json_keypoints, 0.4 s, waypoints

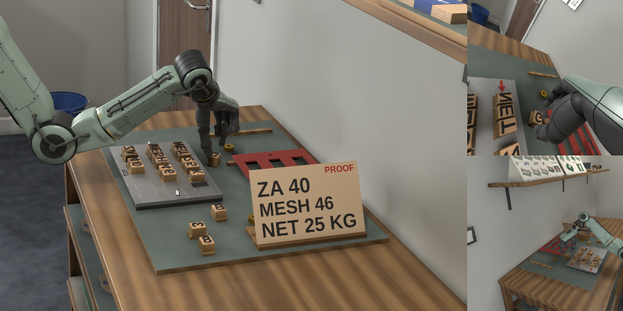R 640 -135 65, 7 -4 -100, 83 56 3, 30, tips 19 22 148, 19 90 150, 8 53 89, -13 48 80. Base. Camera -223 -1646 819, 47 78 -41, 87 -50 5
{"arm": {"points": [632.3, -130.3, 184.7, 619.5, -149.4, 64.3, 660.9, -121.5, 65.8], "thumb": [19.4, 22.4, 148.3], "index": [19.3, 90.2, 149.7], "middle": [8.2, 52.6, 89.3], "ring": [-13.3, 48.3, 79.7]}, "base": [0.0, 0.0, 0.000]}

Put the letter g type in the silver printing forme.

{"arm": {"points": [637.4, -138.3, 183.0, 622.3, -153.2, 62.3, 658.3, -118.2, 63.9], "thumb": [19.5, 22.4, 148.3], "index": [19.2, 90.0, 149.6], "middle": [8.2, 52.7, 89.5], "ring": [-13.4, 48.6, 79.4]}}
